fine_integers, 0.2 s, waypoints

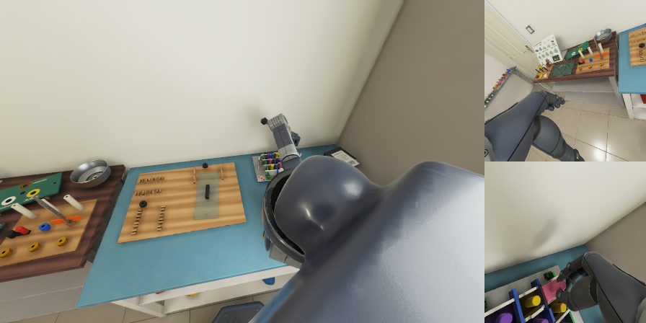R 337 -770 98, -6 -3 -100, -16 -99 4, 5, tips 16 33 125, 25 57 126, 6 50 123, -10 43 56, -22 42 51. L 355 393 374, 0 0 -100, -100 0 0, 96, tips 15 12 123, 21 -106 124, 4 -106 125, -13 -107 122, -28 -104 102. Base. Head -52 44. Camera 83 -65 692, 44 -57 -70, -79 -62 0
33664,-77011,9846,30976,-2466,-964,521,1578,3347,12484,2530,5718,12626,560,5018,12317,-992,4306,5570,-2167,4180,5065,35457,39329,37375,22184,-22212,-25,9600,1505,1206,12306,2108,-10569,12422,400,-10622,12529,-1252,-10688,12155,-2812,-10438,10221,0,0,0,-9057,7688

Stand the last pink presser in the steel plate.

33298,-77285,9967,30969,-2475,-965,0,2038,4533,12165,2193,4603,12256,553,5008,12249,-1004,4334,5550,-2098,4098,5122,35413,39339,37396,22190,-22216,-7,9600,1505,1206,12306,2108,-10569,12422,400,-10622,12529,-1252,-10688,12155,-2812,-10438,10221,-12,6,-1,-9053,7687
